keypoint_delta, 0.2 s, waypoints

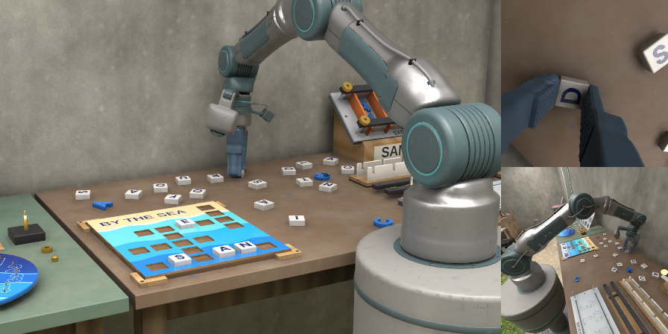R -35 509 1853, -3 98 -18, -19 -18 -96, 28. Base. Camera 528, 0 26 97, 100 0 0

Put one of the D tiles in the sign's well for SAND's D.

R500490500495495473505505526 B500500500
